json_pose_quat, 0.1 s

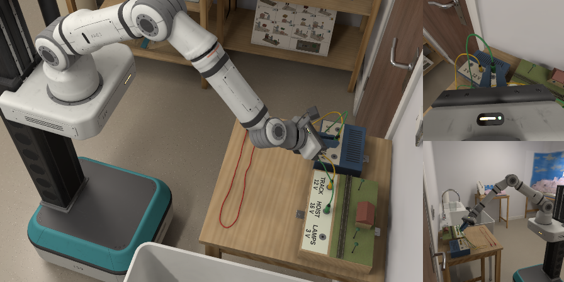R 818 14 130, 68 54 -50, 63 -77 3, 10. Base. Camera 792 -867 1175, -20 58 -79, 94 33 0
{"arm": {"position": [0.818, 0.014, 0.130], "rotation": [0.155, -0.813, -0.299, -0.475], "gripper": 0.010}, "base": [0.000, 0.000, 0.000]}

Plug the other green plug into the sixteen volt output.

{"arm": {"position": [0.826, 0.025, 0.119], "rotation": [0.169, -0.807, -0.271, -0.497], "gripper": 0.000}}
